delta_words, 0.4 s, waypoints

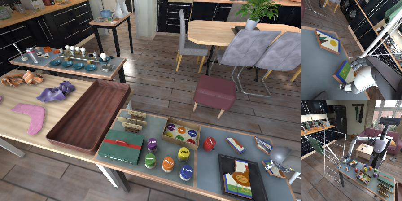R 557 644 207, 0 100 0, 100 0 9, 46, tips 13 9 104, 20 68 105, 5 67 105, -8 34 52. Base. Camera 1511, 0 71 70, 100 0 0

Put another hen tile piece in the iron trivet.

R left 19 up 26 near 17 ccw 30 close 15t501515498i500493499m500492498r500500497
